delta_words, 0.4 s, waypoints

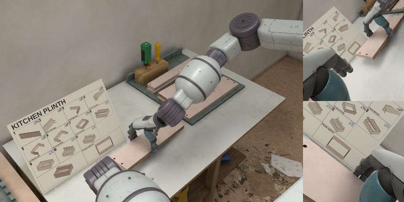R -32 1019 959, -1 100 0, -78 0 62, 93, tips 21 0 154, 30 113 155, 6 114 155. L -133 911 646, 0 100 0, 30 0 -95, 119, tips 22 14 152, 30 -130 154, 6 -130 154. Base. Camera 1078, 0 63 77, 100 0 0

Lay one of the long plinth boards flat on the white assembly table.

R down 38 near 1 cw 2 close 15t502546496i499469498m500483498 L right 1 up 1 B500500500
